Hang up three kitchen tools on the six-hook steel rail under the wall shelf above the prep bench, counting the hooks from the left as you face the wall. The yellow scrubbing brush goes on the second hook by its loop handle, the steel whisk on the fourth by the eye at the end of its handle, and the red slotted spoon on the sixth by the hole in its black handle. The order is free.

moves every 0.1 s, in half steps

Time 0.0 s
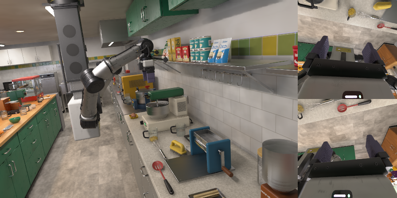C512 R495539543500600500522500403094e423529528 L492530674500600500522500403094e425524699

hold
R500496500 L500496500e500496500
R500484500e500484500 L500484500e500484500
R500466500e500468500 L500468500e500468500
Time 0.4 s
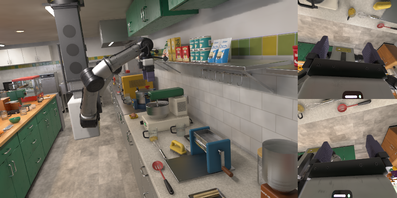C512 R495537542500600500522500403094e423527528 L492527674500600500522500403094e425523699

R500452500e502456502 L500454500e503462494
R500448500e501454506 L500446500e500458478
R500454500e502456504 L502452500e499458486
R500458500e500458500 L500456500e498456498
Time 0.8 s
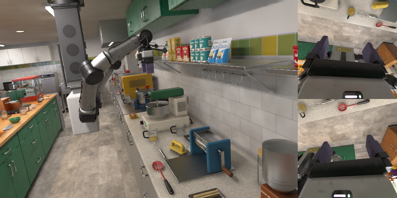C512 R495526542500600500522500403094e424518529 L492517674500600500522500403094e425514696

R500460500e500458500 L500460500e500458504
R500458500e500458500 L500458500e498458500
R500458500e500458500 L500458500e500458498
R500464500e498460496 L500462500e503460514
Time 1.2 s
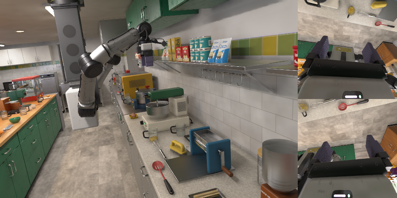C512 R495517542500600500522500403094e424509529 L492508674500600500522500403094e425505696

R500478500e497468492 L500478500e500464522
hold
hold
hold
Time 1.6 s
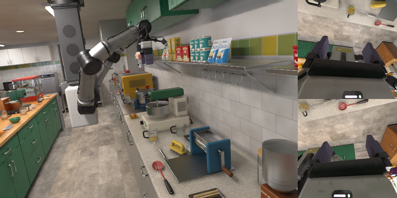C512 R495516542500600500522500403094e423505528 L492506674500600500522500403094e425500699

hold
hold
B500499502
B500496508
B500492517
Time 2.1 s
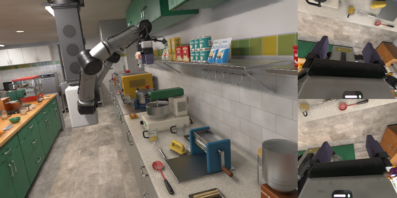C512 R496516543500600500523500403094e424505528 L491506674500600500523500403094e425500699

B500487527
B500483536
B499478544
B498473553
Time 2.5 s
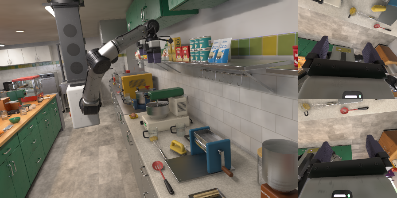C512 R507516550500600500533500406094e437505527 L489506680500600500533500406094e420500697

B496469560
B494466566
B493463571
B491461577
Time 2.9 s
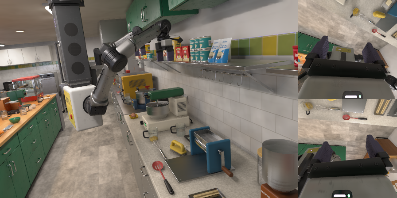C512 R523515563500600500550500414094e459505528 L481506687500600500550500414094e410500691

B487460580
B484459582
B482458583
B479460583
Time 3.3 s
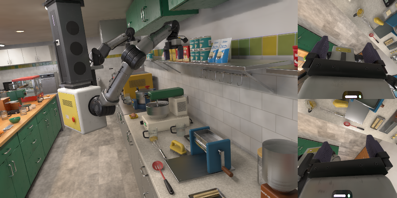C512 R536515582500600500570500428094e482505533 L465506693500600500570500428094e395500679

B477463581
B476465579
B475468576
B475472571
